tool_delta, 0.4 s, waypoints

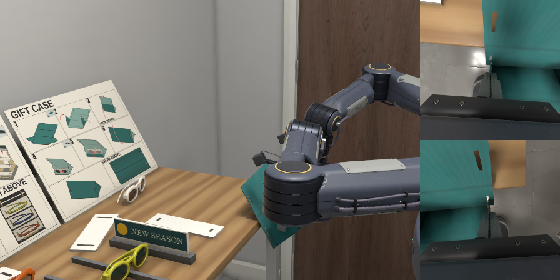R 226 558 1289, -18 98 9, 44 0 90, 1. L 156 557 1140, -17 98 9, 45 0 89, 1. Base. Camera 554, -1 29 96, 100 3 0

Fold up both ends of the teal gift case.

R517500507499487500499 L517500506500487500499
